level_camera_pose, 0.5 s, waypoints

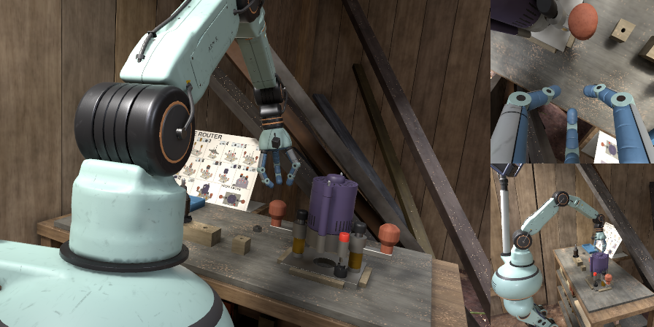R 117 235 1048, 21 97 -7, -83 22 52, 41, tips 0 -29 147, 25 14 147, -25 14 147. Base. Camera 422, 2 18 98, 100 -9 0
R529559512521597493417522552041t500500500i500500500m500500500 B500500500

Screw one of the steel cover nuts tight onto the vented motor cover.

R519580523569569479435572525042
